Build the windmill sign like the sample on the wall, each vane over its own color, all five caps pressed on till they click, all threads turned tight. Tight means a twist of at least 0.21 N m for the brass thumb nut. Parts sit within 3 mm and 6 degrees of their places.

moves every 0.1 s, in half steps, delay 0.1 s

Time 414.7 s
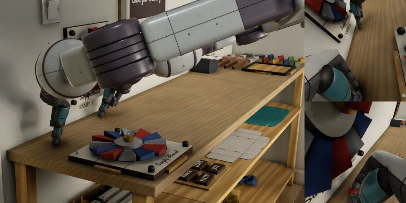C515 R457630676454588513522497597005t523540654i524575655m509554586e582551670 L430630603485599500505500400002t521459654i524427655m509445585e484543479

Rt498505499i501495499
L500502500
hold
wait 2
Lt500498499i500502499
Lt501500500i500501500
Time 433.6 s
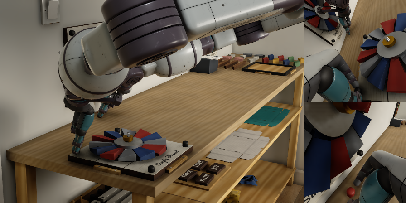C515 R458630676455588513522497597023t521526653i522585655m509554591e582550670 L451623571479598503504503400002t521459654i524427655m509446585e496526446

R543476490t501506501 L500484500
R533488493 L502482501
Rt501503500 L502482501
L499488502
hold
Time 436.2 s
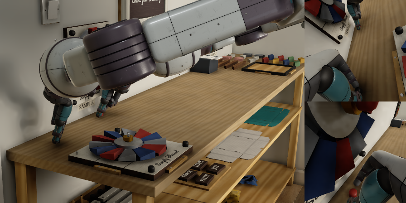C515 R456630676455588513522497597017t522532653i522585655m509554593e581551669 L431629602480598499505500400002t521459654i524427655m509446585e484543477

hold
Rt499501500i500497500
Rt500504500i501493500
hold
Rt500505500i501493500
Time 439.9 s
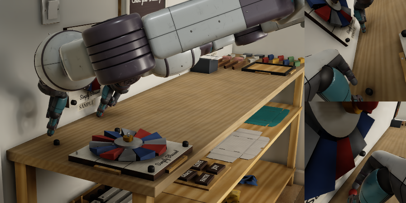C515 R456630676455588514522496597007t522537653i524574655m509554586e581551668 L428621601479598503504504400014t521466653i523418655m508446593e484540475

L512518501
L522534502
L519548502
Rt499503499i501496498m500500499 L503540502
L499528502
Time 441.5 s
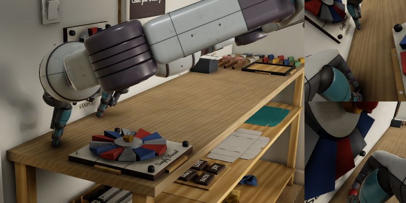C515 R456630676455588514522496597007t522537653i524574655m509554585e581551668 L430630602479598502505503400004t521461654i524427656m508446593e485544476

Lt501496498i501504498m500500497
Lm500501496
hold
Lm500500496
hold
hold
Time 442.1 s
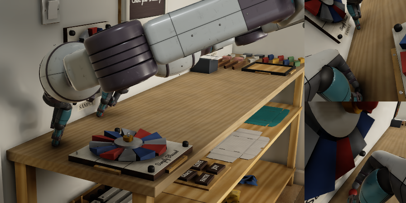C515 R456630676455588514522496597007t522537653i524574655m509554585e581551668 L430630602479598502505503400003t521461653i525428655m508447589e485544476

L503486500
L506472495
L517460475m500499499
L528460451
L536466421e520450419
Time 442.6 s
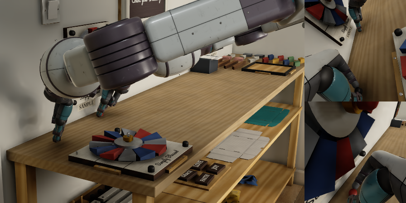C515 R456630676455588514522497597007t522537653i524574655m509554585e581551668 L432625600479598503504504400003t521460653i525428655m508446586e486541473

L542474403e527442410
L545482396
L542486403
L529504426
L514518453
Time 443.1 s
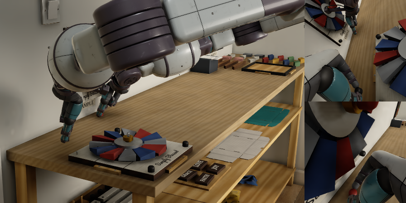C515 R456630676455588514522496597007t522537653i524574655m509554585e581551668 L442619578478598503505504400004t521460653i525428655m508445586e493528451

L504520478
hold
Rt500504500
hold
L503502500500502500500
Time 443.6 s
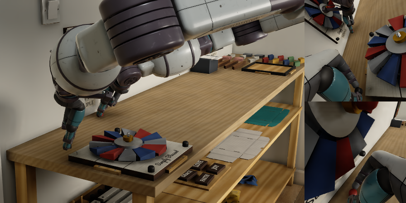C515 R456630676455588514522496597007t522537653i524574655m509554585e581551668 L444621571479598503504504400004t521460653i525428655m508445586e495526447

L516504499
L527504498
L531506499
L526508500
L517510501
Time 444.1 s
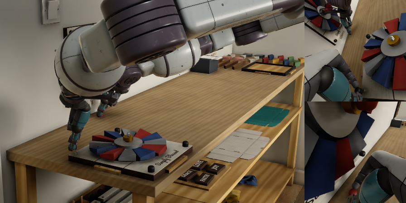C515 R456630676455588514522496597007t522537654i524574655m509554585e581551668 L449622571479598503504504400004t521460653i525428655m508445586e496525446

hold
L500506500
L497506500
L499508502
L499506502
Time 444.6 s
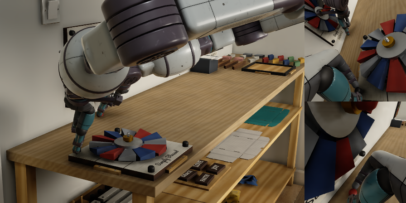C515 R456630676455588514522496597007t522537654i524574655m509554585e581551668 L451623571479598503504504400004t521460653i525428655m508445586e496525445

L500506500
Rt499503499 L498506499
hold
Ri500497500
hold
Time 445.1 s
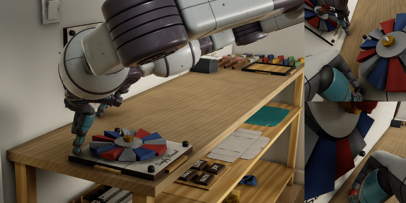C515 R456630676455588514522496597006t523537653i524573654m509554585e581551668 L451624571479598503504504400003t521460653i525428655m508445586e496526445

hold
L499500502
L499494502
L497488500
L497484500
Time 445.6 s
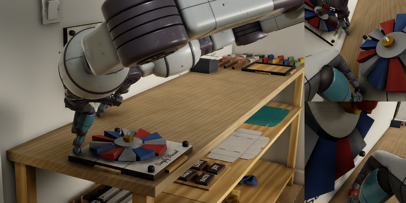C515 R456630676455588514522496597006t522537653i524573655m509554585e581551668 L451623571479598503504504400004t521460653i525428655m508445586e496525445

L500482500
L500482500
L500488500
hold
hold
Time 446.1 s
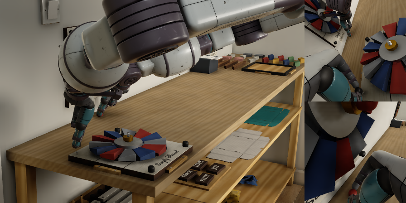C515 R456630676455588514522496597006t522537653i524573655m509554585e581551668 L451619571479598503504504400004t521460653i525428655m508445586e497524444

hold
hold
hold
L497502500
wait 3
L490496520
L477492540498500499500
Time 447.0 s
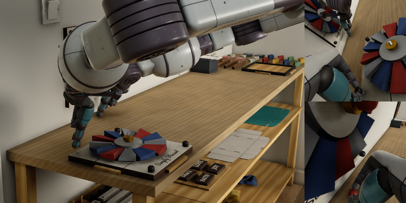C515 R456630676455588514522496597006t522537653i524573655m509554585e581551668 L451619571479598503504504400004t521460653i525428655m508445586e497524444

L459498567498498496500
L445510581496498495500e462546579
L438518594496498495500e458550597
L435516594497500498500
L442526584497500498500
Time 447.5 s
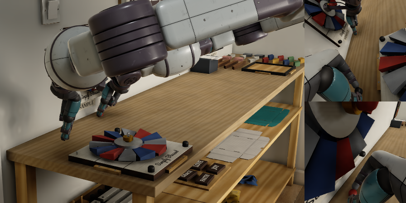C515 R456630677455588514522496597006t522537653i524573655m509554585e581550668 L438620589483598501505501400004t521460653i525428655m508445586e489533460

L449534572497500498500
L467544546498498499500
L484544523
L495530504
L498512499
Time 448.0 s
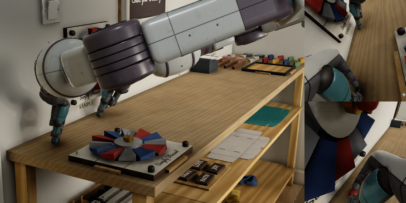C515 R456630677455588514522496597006t522537653i524573655m509554585e581550668 L430630602485599499505500400004t521460653i525428655m508445586e484544479

hold
hold
hold
hold
Lt500498500i500502500
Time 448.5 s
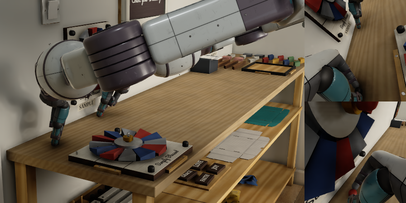C515 R456630677455588514522496597006t522537653i524573655m509554585e581550668 L430630602484599499505500400004t521460653i525428655m508445586e484544479

Lt500499500i500501500
Lt500501500i500499500
hold
Lt500501500i500499500
Lt500501500i500498500
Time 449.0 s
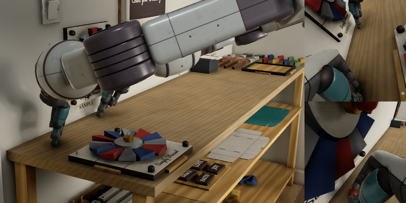C515 R456630676455588514522496597006t522537653i524573655m509554585e581550668 L430630602484599499505500400006t521462653i525427655m508445586e484544479

Lt500505500i499494500
Lt500506500i498489500m500500503
hold
Lt501501500i499495500
Li499500500m500500503
Li500501500
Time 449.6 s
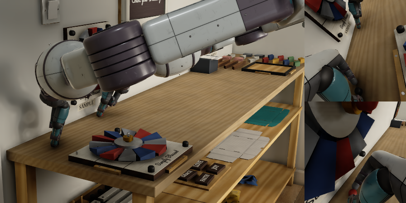C515 R456630676455588514522496597006t522537653i524573655m509554585e581550668 L430630602484599499505500400016t521467653i523417655m508445589e484544479

L499492502t500499500m500500503
L499476502m500500502
L496462499503502502500m500500502
L489458494507502508500
L487468490505502509500e499480479
L494484495
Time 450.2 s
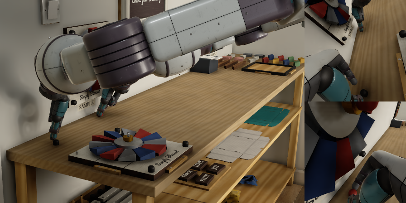C515 R456630677455588514522496597006t522537653i524573655m509554585e581550668 L429624602482598501504502400015t521466653i523417655m509446593e485542476

hold
hold
hold
L507518501
L516536502
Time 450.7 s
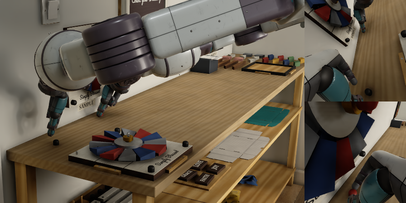C515 R456630676455588514522496597006t522537653i524573655m509554585e581551668 L428621601479598502504503400015t521466653i523417655m509445593e484540475

L513546503
L503540502
L497526500
hold
hold
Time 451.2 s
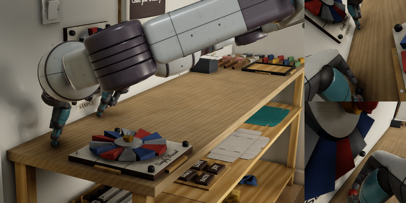C515 R456630676455588514522496597006t522537653i524573655m509554585e581551668 L430630601480598502504503400015t521466653i523417655m509445593e485544476

Lt500499500i500503500
Lt500495500i501506500
hold
Lt500495500i501506500
Lt500496500i500506500
Lt500496500i500506500
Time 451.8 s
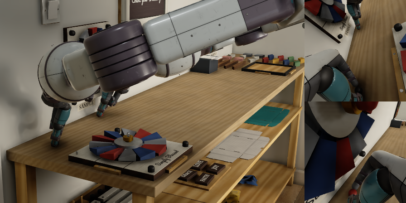C515 R456630676455588514522496597006t522537653i524573655m509554585e581551668 L430630601479598502504503400007t522461653i524423655m509445593e485544476

Lt500496500i501506500
Lt500497499i501503499m500500499
Li500503498m500500496
Li500503498
Lm500500496
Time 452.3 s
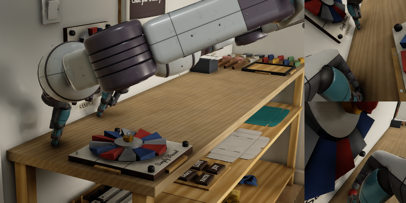C515 R456630676455588514522496597006t522537653i524573655m509554585e581551668 L430630601479598502504503400003t521460653i524427655m509445591e485544476

Lm500500496
hold
L500500500
L503488500
L506472495
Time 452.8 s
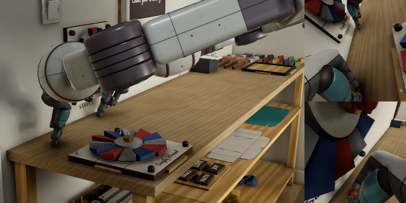C515 R456630676455588514522496597006t522537653i524573655m509554585e581551668 L430630601479598502504503400004t521460653i524427655m509445586e485544476

L516460477
L526462450
L537468423
L543474405
L544480397
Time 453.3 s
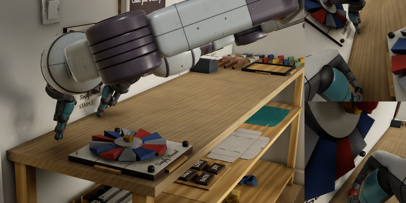C515 R456630677455588514522496597006t522537653i524573655m509554585e581551668 L435622593479598502504503400004t521460653i524427655m509445586e488537465

L540486402
L529504426
L514518453
L504522478
hold
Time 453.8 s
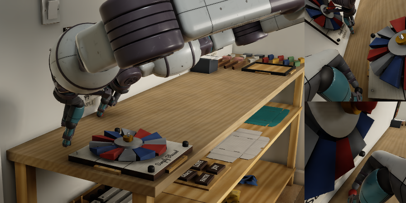C515 R456630676455588514522496597006t522537653i524573655m509554585e581551668 L444620572479598503504504400004t521460653i524427655m509445586e495527447

hold
hold
L514502501
L529502502
L532506502
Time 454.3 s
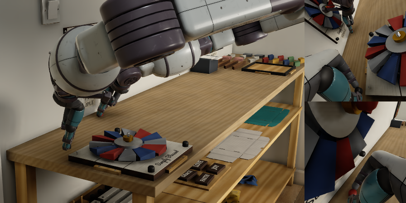C515 R456630676455588514522496597006t522537653i524573655m509554585e581551668 L445621571479598503504503400004t521460653i524427655m509445586e496526447

L526508502
L513508503e499496502
L506506502e498494503
L497504500
L500508500
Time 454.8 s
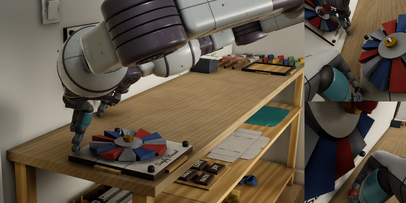C515 R456630676455588514522496597006t522537653i524573655m509554585e581550668 L450622571479598503504503400004t521460653i524427655m509445586e496525446

L500508500
L500506500
L500506500
Rt499504499 L499504502
Ri500497499
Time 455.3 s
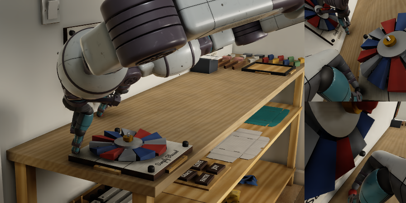C515 R456630676455588514522496597005t522538653i524572655m509554585e581550668 L450624571479598503504503400002t521459653i524428654m509445586e496526446

hold
L500502500
hold
hold
hold
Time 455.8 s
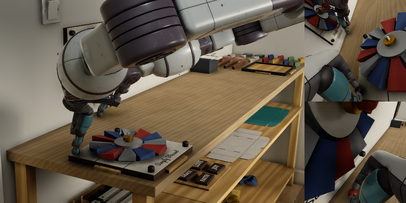C515 R456630676455588514522496597006t522537653i524573655m509554585e581550668 L450624571479598503504503400003t521460653i524428655m509445586e496526446

hold
L500502500
Lt500499500i500501500
Lt500501500i500499500
hold
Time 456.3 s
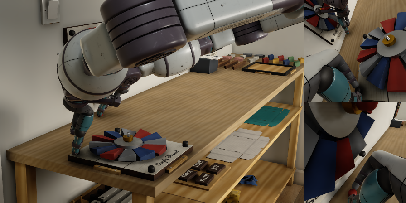C515 R456630676455588514522496597006t522537653i524573655m509554585e581550668 L450624571479598503504503400004t521460653i524427655m509445586e496526446

Lt500501500i500499500
Lt500501500i500499500
Lt500503500i499497500
Lt500504500i499495500m500500501
Li499495500m500500503
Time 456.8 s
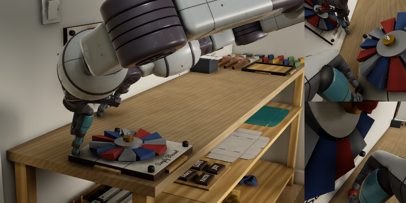C515 R456630676455588514522496597006t522537653i524573655m509554585e581550668 L450625571479598503504503400007t521462653i524425655m509445586e496526446

Li499496500
Lm500500503
Lm500500503
L497500500501500498500i500499500
L497494500500500490500m500500502
L496490499500500480500m500500502
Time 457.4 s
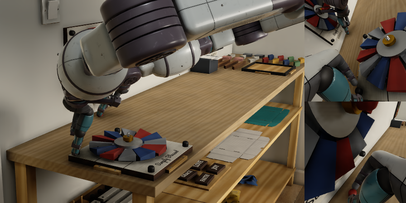C515 R456630676455588514522496597006t522537653i524573655m509554585e581550668 L450624571480598503504504400012t521465653i523419655m509445591e496526446

L493488499501500473500
L492492501502500471500
L493496502502500478500
L499500502
hold
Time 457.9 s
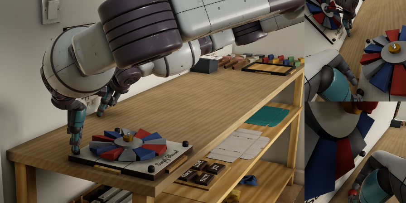C515 R456630676455588514522496597006t522538653i524573655m509554585e581550668 L450622571499600504504504400012t521465653i523419655m509445593e494527449

L500500500
Lt500498500i500502500
Lt500495500i500505500
hold
Lt500496500i500505500
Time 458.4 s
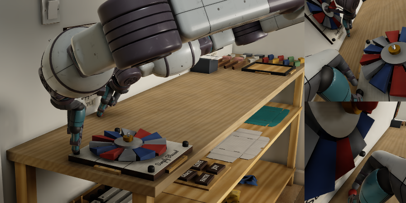C515 R456630676455588514522496597006t522538653i524573655m509554585e581550668 L450622571500600504504504400009t521463653i523421655m509445593e494527449

Lt500496500i500505500
Lt500496500i500505500
Lt500496500i501505500
Lt500496500i501505500
Lt500496500i501505500
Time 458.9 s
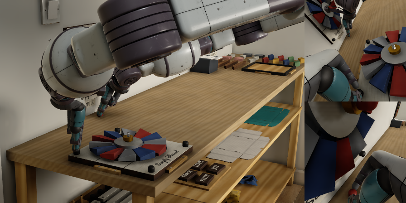C515 R456630676455588514522496597006t522538653i524573655m509554585e581550668 L450622571500600504504504400000t521456653i524429655m509445593e494527449

Lt500496500i500505500
L500502500t500496500i500504500
L500510500t500496500
L499520502t501493498i502509497m500500499
L499526502t502482494i504519493m500500496
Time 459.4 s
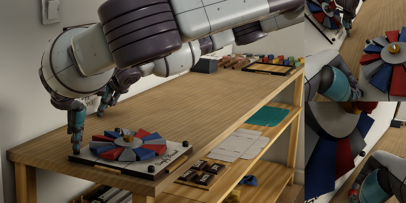C515 R456630676455588514522496597006t522538653i524573655m509554585e581550668 L450623571500600504504504400000t521451654i525434655m509445593e494528449

L500534500t503472488i505529487
L500540500t504469486i505532485m500500496
Rt501504500 L501544498m500500496
L498546499t503477491i503522490m500500496
Lt502491498i501506498m500500496
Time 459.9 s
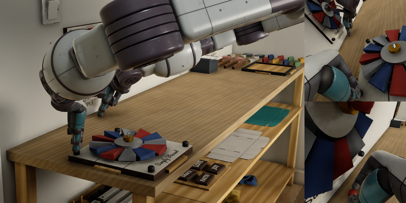C515 R457630676455588514522496597006t521537653i524573655m509554585e581551668 L450624571500600504505504400000t521451653i526437655m509445587e494529450

Lt502483495i502513495m500500498
Lt505467486i506530485m500500497
R493502502 L498544499t504470488i505528487m500500497
R500490500 L498530499t504477491i504521491m500500496
R508474493500498500500 L497514498t503481493i503517493
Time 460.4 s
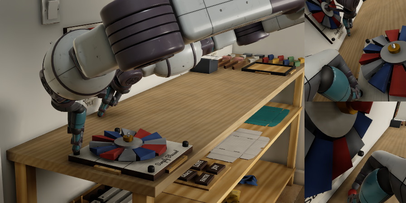C515 R457630676455588514522496597006t522538654i524573655m509554585e581551668 L450624571500600504505504400000t520450653i525437655m509445582e494529450

R521454473500486500500t499504499i500496499e530472549 L493486492t502491496i501508496m500500502
R530444445500472500500t499502499i500498500e542464560 L487460480t502509500i499489501m500500507
R540448415500454500500t499502499e552464563 L474446452497500500500t501519501i497480501m500499510
R543458392500442500500t500502501i500501501m499500508e554468557 L465450430494500501500t501521501i497478500m500500508
R543470379500434500500t500502501i500498501e552470550 L465466430i498485499m500500506
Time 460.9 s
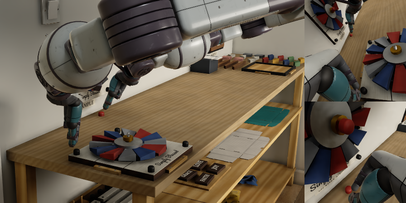C515 R463620666453588506505496600000t522542652i525569654m509554585e589545680 L447617567500600503504503400001t521457653i524427655m509445587e496524446

R538478375498432499500t500503501i500497501e544472541 L472480448t500507500
R534480377498430499500t500505500i501495500e537470537 L485492473
R533484389498436499500t500506500e530472530 L495500491498500499500
R521490430497460500500t499506500
R510498475t500503499i500497499m500500499
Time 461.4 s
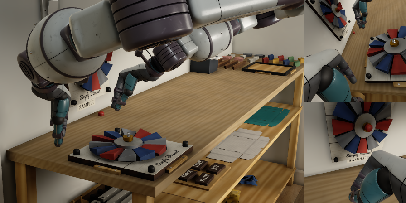C515 R473613635457588481451495587000t522547654i525566655m508554593e599537690 L442612556500600501504501400023t521472653i522412654m509445592e498519441

Rt500503499m501500497
Rt500503499
R500500500500500500500t501505499i501496499m500500497 L500500500
R500500500t500503499i500497499m500500498
Rt500495499i499505500m500500501
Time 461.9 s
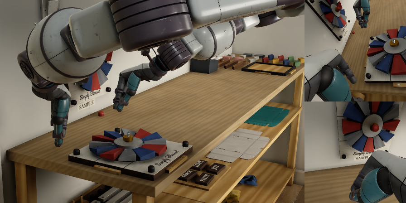C515 R475613632458588477445496583000t521549654i525566655m509554590e600537691 L442612556500600501504501400024t521473653i522412654m509445592e498519441

Rt500486500i498515501m500500503
Rt500484500i497519501
Rt500488500i498518500m500500502
Ri499508499
L500502500
